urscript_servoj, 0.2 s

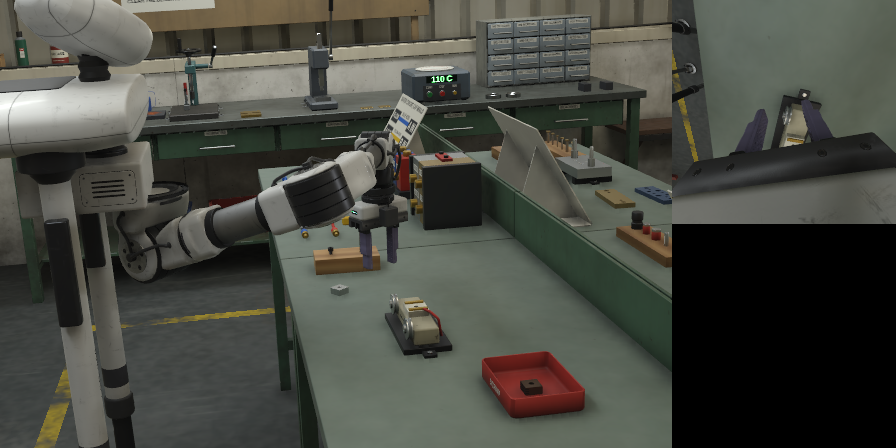R joints 42 109 -84 113 110 -89 135, 659 131 119, -1 -1 -100, 89 45 -1, 49. Torso joints 589. Base. Camera 388 -1581 675, 11 96 -27, 99 -12 -5
servoj([0.7289, 1.9008, -1.4587, 1.9680, 1.9230, -1.5505, 2.3598])
rq_move(142)
set_torso([0.589])
set_base([0.000, 0.000, 0.0000])

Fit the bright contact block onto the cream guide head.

servoj([0.5880, 1.9052, -1.4778, 1.9821, 1.9183, -1.5276, 2.4385])
rq_move(138)
set_base([0.000, 0.000, -0.0001])
